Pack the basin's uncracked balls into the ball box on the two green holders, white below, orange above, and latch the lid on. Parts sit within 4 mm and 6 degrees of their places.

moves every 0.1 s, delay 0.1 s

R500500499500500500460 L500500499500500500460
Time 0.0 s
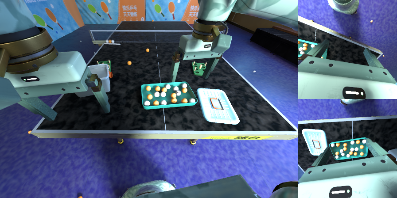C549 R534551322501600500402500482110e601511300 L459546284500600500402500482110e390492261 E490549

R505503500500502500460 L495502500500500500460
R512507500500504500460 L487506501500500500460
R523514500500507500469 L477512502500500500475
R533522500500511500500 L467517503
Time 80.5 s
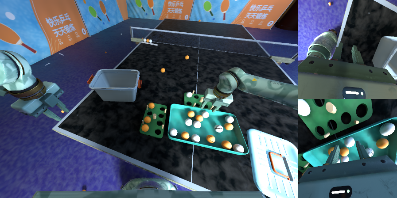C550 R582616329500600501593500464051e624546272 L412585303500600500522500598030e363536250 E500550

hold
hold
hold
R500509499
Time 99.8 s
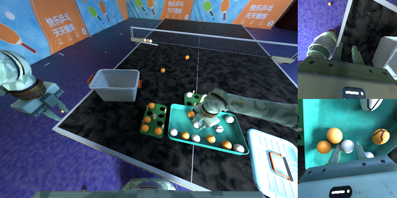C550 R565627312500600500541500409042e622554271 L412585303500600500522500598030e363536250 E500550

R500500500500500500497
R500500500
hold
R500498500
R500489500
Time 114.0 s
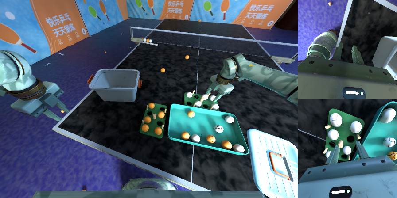C550 R590612348501600500536500407051e616546282 L412585303500600500522500598030e363536250 E500550

R461503472500483500500
R461503473499482500500
R460504473499482501500
R462506474499484501500
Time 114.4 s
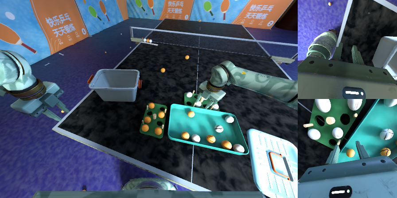C550 R574613336501600500559500419051e618546280 L412585303500600500522500598030e363536250 E500550

R470508479500489500500
R480509485500494500500
R489506492
R496502497
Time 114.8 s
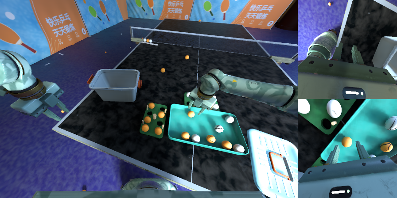C550 R562617328501600500570500428051e616549281 L412585303500600500522500598030e363536250 E500550

hold
hold
hold
R500509501
R499518502500500500497
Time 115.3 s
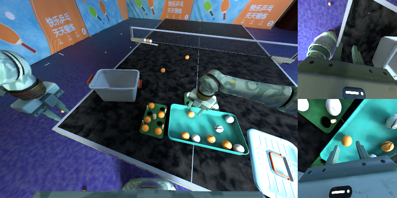C550 R562617328500600500569500428051e616549281 L412585303500600500522500598030e363536250 E500550

R499523501
R500521501500500500497
R500513500
R500505499500500500497
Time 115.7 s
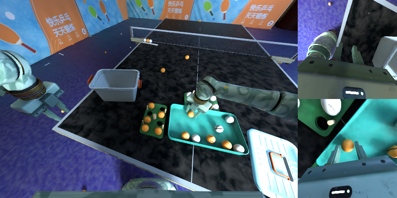C550 R562626329500600500569500428045e614553282 L412585303500600500522500598030e363536250 E500550

hold
R500499500500500500497
hold
R500500500501500500497
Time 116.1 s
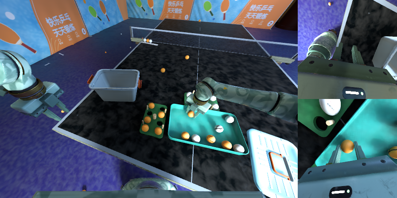C550 R562627329500600500569499428039e614554282 L412585303500600500522500598030e363536250 E500550

hold
hold
R500490500
R499479500
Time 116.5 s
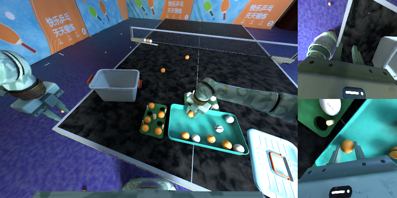C550 R562627329500600500569500428038e614554282 L412585303500600500522500598030e363536250 E500550

R496467501500499500500
R489461502499497500500
R474470507499493500500
R459484511500490500500
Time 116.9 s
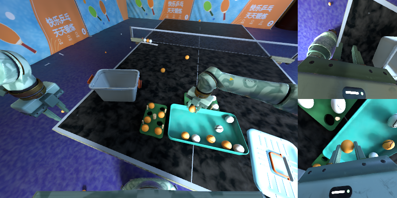C550 R558613330500600500572500430038e614549283 L412585303500600500522500598030e363536250 E500550

R452494513500489500500
R451498513500488500500
R451499513500488500500
R452501513500489501500
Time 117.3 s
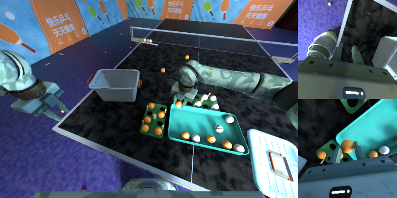C550 R538610335501600500583499444038e600547294 L412585303500600500522500598030e363536250 E500550

R458508511500490501500
R466516509501492500500
R480525505501495500500
R492530502
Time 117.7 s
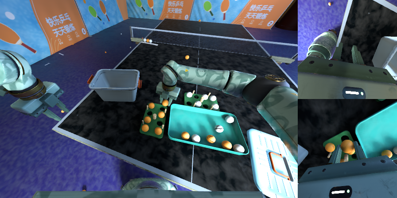C550 R521615340501600500589499455038e583549302 L412585303500600500522500598030e363536250 E500550

R499529500
R501523500
R501513500
R500505499500499500508
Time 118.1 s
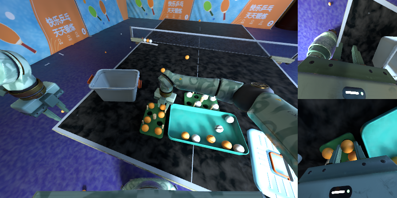C550 R521626340500600500590500456038e580556302 L412585303500600500522500598030e363536250 E500550

hold
hold
R501500500
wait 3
R500490499
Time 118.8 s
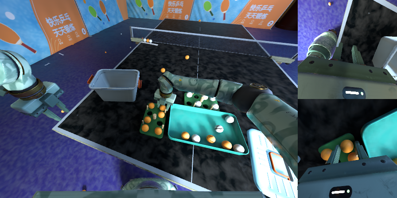C550 R521627340500600500590500457046e579557301 L412585303500600500522500598030e363536250 E500550

R500480499
R502467496501498500500
R506462490500496500500
R511472480500491500500
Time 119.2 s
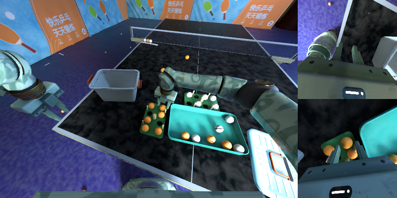C550 R521619340500600500591500458046e582552302 L412585303500600500522500598030e363536250 E500550

R517487470500486500500
R520497465499483500500
R520501465499482500500
R520503465499482500500
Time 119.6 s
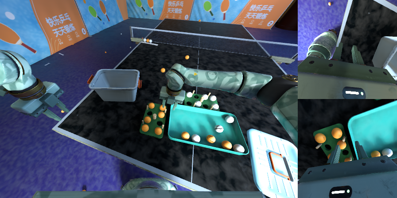C550 R527612329500600501597500475046e593547299 L412585303500600500522500598030e363536250 E500550

R520503465499483500500
R520502465500483500500
R521503465500483500500
R521504465499483499500
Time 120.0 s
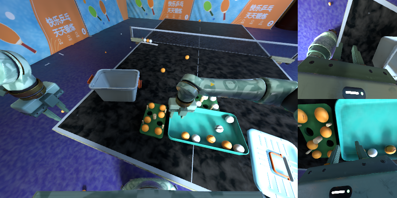C550 R536613314500600501600500500046e604546292 L412585303500600500522500598030e363536250 E500550

R520506465499484499500
R516508472500489500500
R512508479499494500500
R507506489499497500500
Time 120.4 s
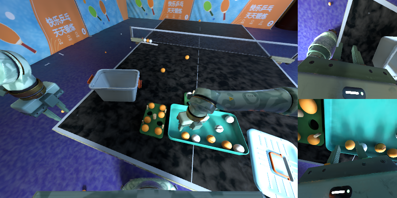C550 R544615300500600501598500522046e613546285 L412585303500600500522500598030e363536250 E500550

hold
R500501499
hold
hold
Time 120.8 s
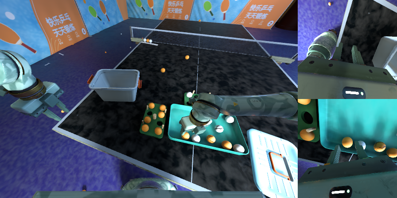C550 R546617297500600500597500524046e615546283 L412585303500600500522500598030e363536250 E500550

hold
R499509499
R499518498
R499522499e496510501
R500521499500500500497e496507501
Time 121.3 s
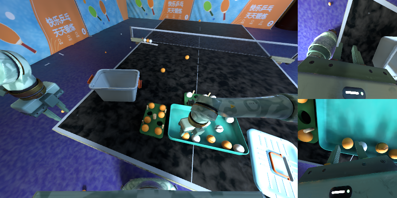C550 R545621297500600500597500524046e614549283 L412585303500600500522500598030e363536250 E500550

R500513499e498506500
R500505499501500500497e500503500
hold
R500499500500500500497
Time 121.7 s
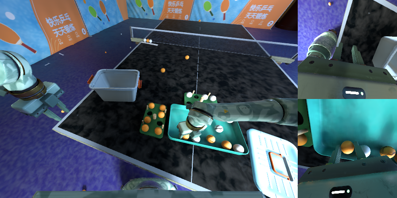C550 R545627297500600500597500524040e613551283 L412585303500600500522500598030e363536250 E500550

hold
hold
R500490500
R499478501
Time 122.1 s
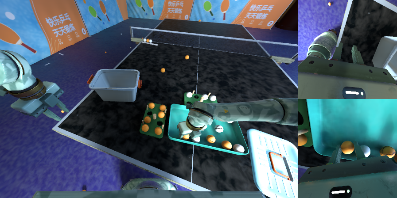C550 R545627297500600500597500524039e613551283 L412585303500600500522500598030e363536250 E500550

R495466504
R489461508
R476471518
R465485527
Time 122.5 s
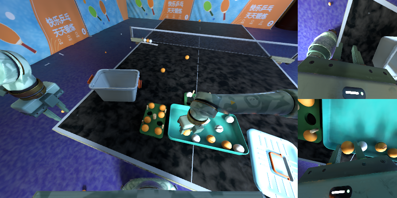C550 R543614299500600500597500524039e613545285 L412585303500600500522500598030e363536250 E500550

R459495532
R458499533
R459500532
R459500532
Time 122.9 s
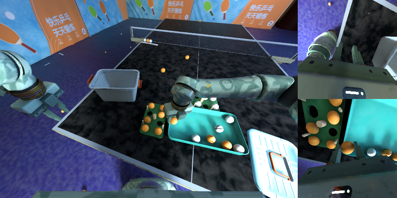C550 R527610312501600499597500524039e597544297 L412585303500600500522500598030e363536250 E500550

R458500533
R459501533
R463506529
R469514525
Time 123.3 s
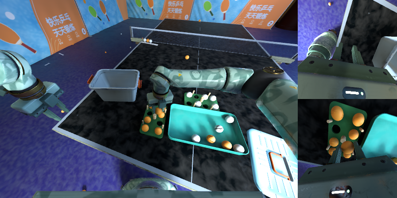C550 R509611326501600499597500524039e577544305 L412585303500600500522500598030e363536250 E500550

R481525516
R493532507
R500531501
R501525500
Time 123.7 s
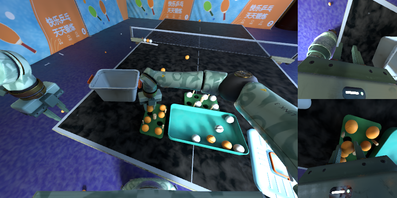C550 R500620333501600499597500524039e565550306 L412585303500600500522500598030e363536250 E500550

R500515500
R500506500501500500507
hold
hold
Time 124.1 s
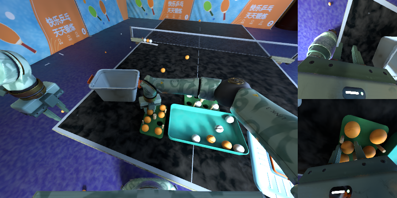C550 R500627333500600500597500524046e564554305 L412585303500600500522500598030e363536250 E500550

hold
hold
hold
R500489499
R501477498
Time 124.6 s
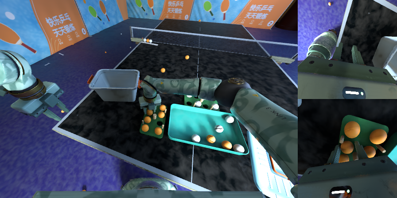C550 R500627333500600500597500524046e564554305 L412585303500600500522500598030e363536250 E500550

R507464495500501500500
R517461489499503500505
R530474479499505500500
R541491471500507500500
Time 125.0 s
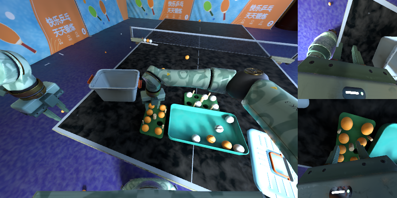C550 R505612330500600500598500521051e570546306 L412585303500600500522500598030e363536250 E500550

R547500468500509500500
R548502467499509500500
R547503466499508500500
R547503466499508500500
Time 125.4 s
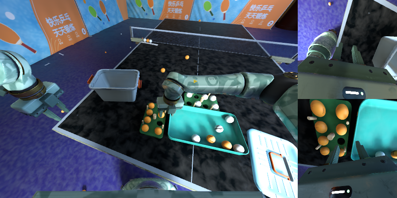C550 R524612316500600501600500509051e591545300 L412585303500600500522500598030e363536250 E500550

R548503466499509499500
R548503467499509499500
R547504467499508499500
R545506468500507500500
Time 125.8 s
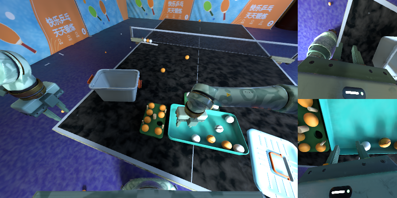C550 R544613303500600500600500497051e611546287 L412585303500600500522500598030e363536250 E500550

R536508474500506500500
R525509482
R512506491499501499500
R504503497
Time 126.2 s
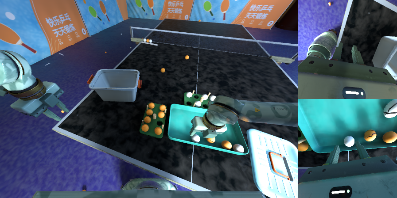C550 R557616293500600500600501490051e624546271 L412585303500600500522500598030e363536250 E500550

R501501499
hold
R501500499
hold
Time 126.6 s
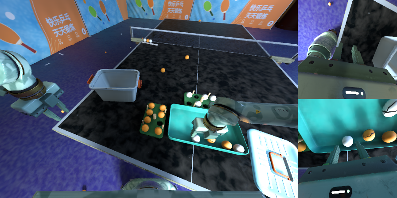C550 R558617293500600500600500490051e625546270 L412585303500600500522500598030e363536250 E500550

hold
hold
R500509500
R501518500500500500497
R501522499
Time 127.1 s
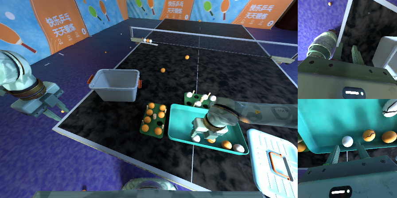C550 R558618293500600500600500490051e625546270 L412585303500600500522500598030e363536250 E500550

R501520500500500500497
R500513500
R500505499501500500497
hold
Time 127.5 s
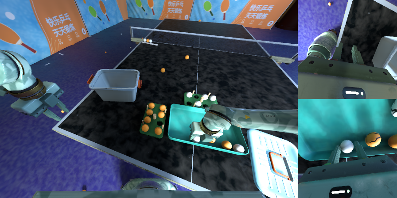C550 R558627293500600499600500490045e624550271 L412585303500600500522500598030e363536250 E500550

R500500499500500500497
hold
R500500500500500500497
hold
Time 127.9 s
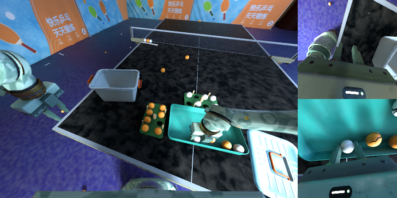C550 R558627293500600500600500490039e624550270 L412585303500600500522500598030e363536250 E500550

hold
R500489500
R500476501
R502464508500498500500
R506460518500495500500
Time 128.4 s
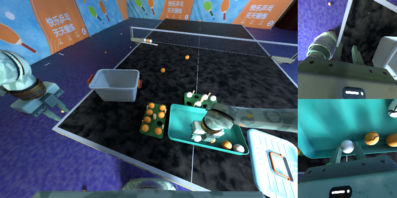C550 R558622293500600500600500490038e624548270 L412585303500600500522500598030e363536250 E500550

R511471534500491500500
R516487547500487500500e495486509
R518497553500485500500
R518499554500485500500
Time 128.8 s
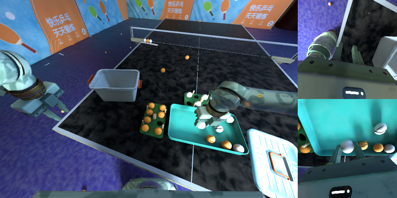C550 R563611306500600500600500503038e625541272 L412585303500600500522500598030e363536250 E500550

R518500554500485500500
R518500554501485500500
R518500554501485499500
R518500554501485499500
